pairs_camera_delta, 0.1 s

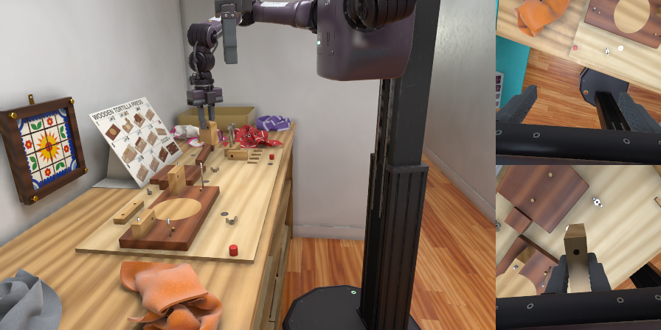R -137 -136 1181, 4 94 33, 80 -23 55, 24. L -34 -209 672, 4 95 32, -9 -32 94, 110. Base. Camera 1279, -4 -95 -32

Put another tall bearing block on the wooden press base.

R: position x=-5 y=+19 z=-51 rotation rx=+0.5 ry=+14.1 rz=+5.2 grip=-23 | L: position x=+0 y=+1 z=+0 | base forward=+0 left=+0 turn_left=+0.0
